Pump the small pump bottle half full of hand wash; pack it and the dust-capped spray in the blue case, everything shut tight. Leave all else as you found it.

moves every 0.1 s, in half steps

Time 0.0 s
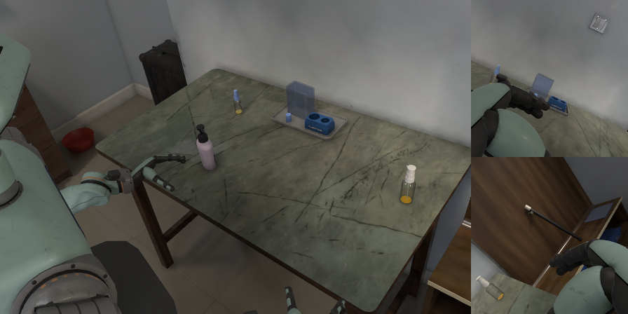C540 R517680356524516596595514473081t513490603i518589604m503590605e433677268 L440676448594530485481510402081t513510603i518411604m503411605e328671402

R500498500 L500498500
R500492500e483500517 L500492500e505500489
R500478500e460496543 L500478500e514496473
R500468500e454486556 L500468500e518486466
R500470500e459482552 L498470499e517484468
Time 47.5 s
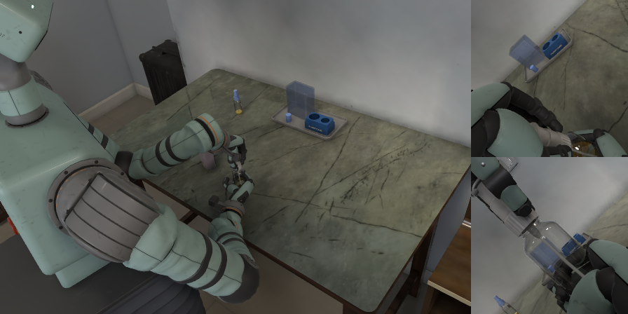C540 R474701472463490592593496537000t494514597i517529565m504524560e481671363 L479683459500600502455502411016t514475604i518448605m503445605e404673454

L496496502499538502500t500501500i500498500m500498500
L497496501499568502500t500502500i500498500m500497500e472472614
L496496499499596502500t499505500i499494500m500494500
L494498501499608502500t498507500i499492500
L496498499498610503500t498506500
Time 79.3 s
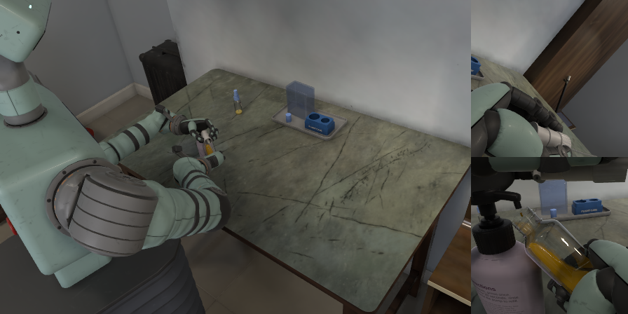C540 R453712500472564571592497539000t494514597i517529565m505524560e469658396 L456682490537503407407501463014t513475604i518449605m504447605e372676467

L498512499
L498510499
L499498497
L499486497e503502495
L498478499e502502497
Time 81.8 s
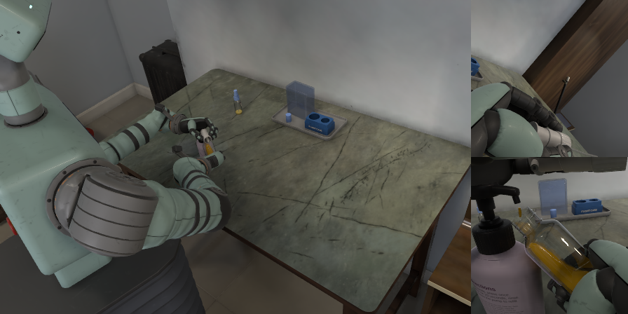C540 R453711500472564571592497539000t494514597i517529565m505524560e469658396 L456681490537502407407500463014t513475604i518449605m503447605e372676467

L499512497t501485495i499509497m500507497
L499512497
L499512497
L499512497
L499512497
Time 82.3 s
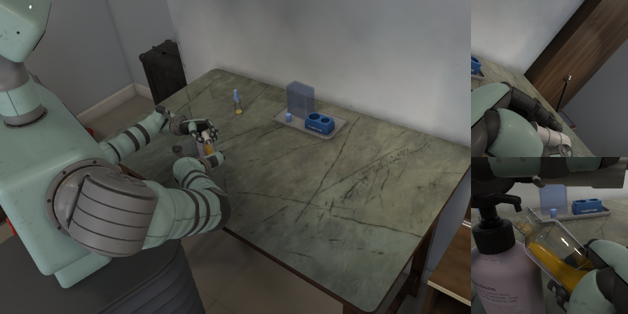C540 R453712500472564571592497539000t494514597i517529565m505524560e469658396 L456683490537503407407501463013t514474604i517449605m503447605e372676467

L499500497
L499484497
L499478497
L499478497
L498492496
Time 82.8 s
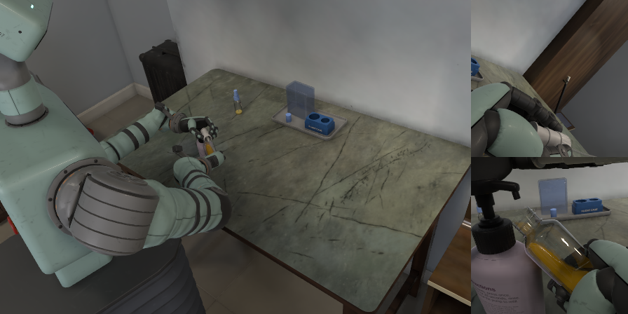C540 R453712501472564571592497539000t494514597i517529565m505524560e469658396 L456679490537501407407500463013t514474604i517449605m503447605e371676467

L498508496
L499510497t500490497i500505498m501505498
L499510497t500489497i500506498m501506498
L499512497t500487496i500508498e511502495
L499512497t501485495i499509497m501507497e512502494
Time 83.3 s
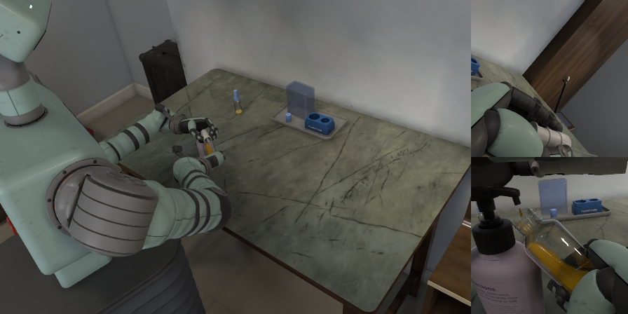C540 R453712500472564571592497539000t494514597i517529565m505524560e469658396 L456681490537502407407500463014t514475604i518449605m503447605e372676467

L499512497
L499512497
L499512497
L499512497
L499498497
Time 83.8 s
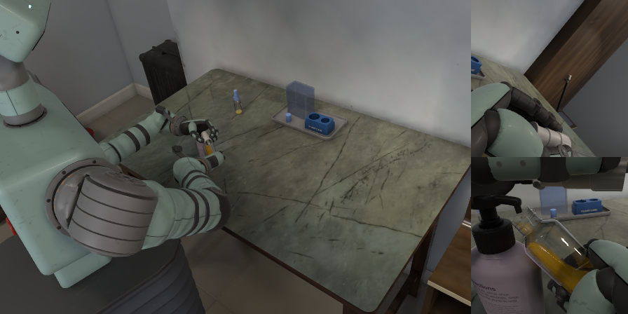C540 R453712500472564571592497539000t494514597i517529565m505524560e468658396 L456683490537503407407501463014t514475604i517449605m504447605e373676466

L499484497
L499478497
L498478496
L498484496
hold
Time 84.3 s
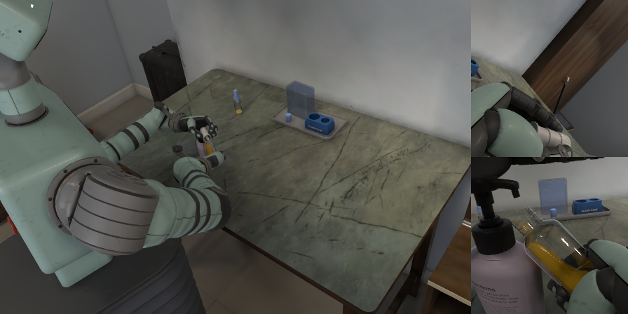C540 R453712501472564571592497539000t494514597i517529565m505524560e469658396 L456679490537501407407500463014t514474604i517449605m504447605e371676467

Lt500490497i500505498m500505498
hold
R499496497498500499500
hold
R501496496496500499500
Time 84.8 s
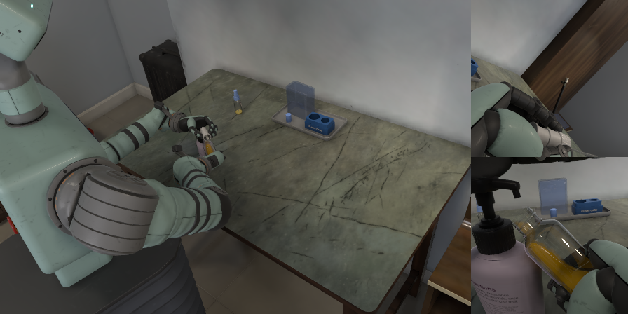C540 R453712500472565571592497539000t494514597i517529565m505524560e469658396 L456679490537500407407500463014t514475604i518449605m503447605e371676467

R500496493494500498500
R502496494
hold
R498498499502500501500
R497498501504500501500
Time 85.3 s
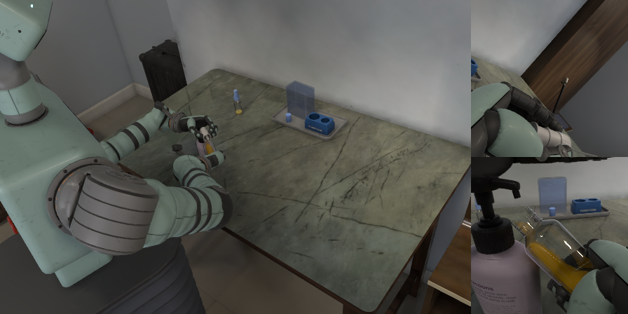C540 R454712500473567569592498539000t494514597i517529565m505524560e469657396 L456679490537500407407500463014t514475604i518449605m503447605e371676466

R497498501506502502500
hold
hold
hold
Re507490507
